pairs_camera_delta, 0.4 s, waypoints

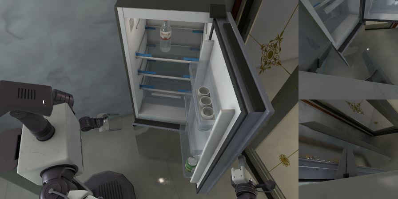R 372 226 806, 25 -61 75, 61 70 36, 0. L -206 147 1349, 79 -1 61, 22 94 -27, 92. Camera 2048, -4 -61 -79

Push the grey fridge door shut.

R: position x=-1 y=-2 z=+0 rotation rx=+0.0 ry=-0.1 rz=-0.1 | L: position x=+0 y=+0 z=+0
